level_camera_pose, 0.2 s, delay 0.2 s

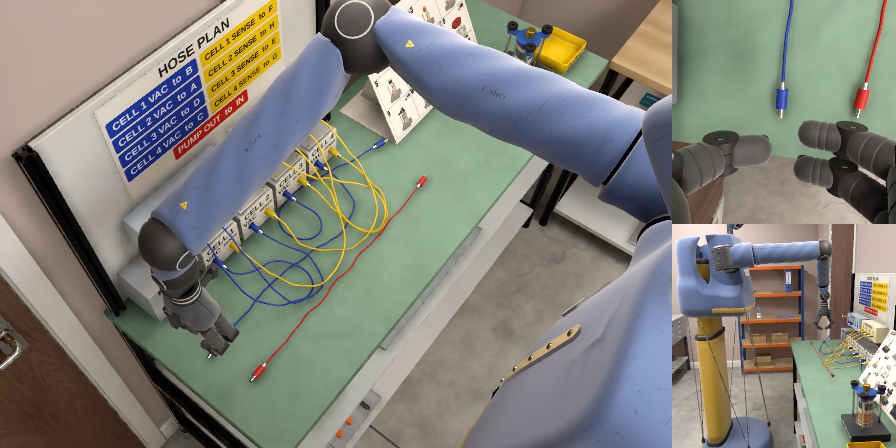R -257 1211 546, 2 100 -1, 85 -2 -53, 18, tips 0 -21 159, 15 20 160, -15 19 160. Base. Camera 1319, 0 83 56, 100 0 0
R436803387502600499585498447018t500500500i500500500m500500500 B500500500

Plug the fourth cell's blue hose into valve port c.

R436813387500600500591500458018
